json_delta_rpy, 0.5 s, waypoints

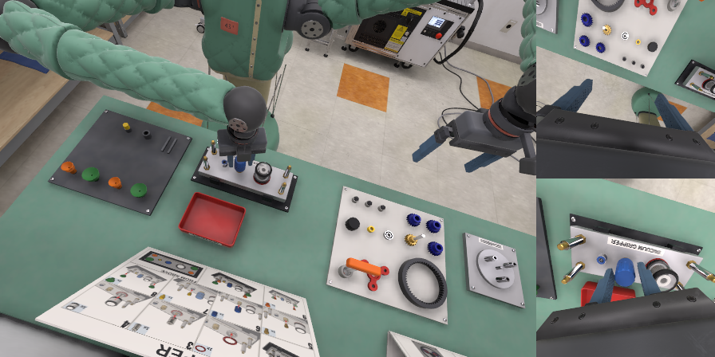R 675 98 85, 0 0 -100, -30 95 0, 41. L 688 532 273, 0 0 -100, 0 -100 0, 110. Base. Camera 1011 140 678, -45 6 -89, -14 98 13

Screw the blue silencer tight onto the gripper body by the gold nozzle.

{"right": {"position": {"x": 0.3, "y": -0.1, "z": 0.8}, "rotation": {"roll": 0.1, "pitch": 0.3, "yaw": 61.8}}, "left": {"position": {"x": 0.4, "y": -0.6, "z": 0.3}, "rotation": {"roll": 0.1, "pitch": 0.0, "yaw": 0.0}}, "base": {"forward": -0.1, "left": 0.1, "turn_left": 0.0}}
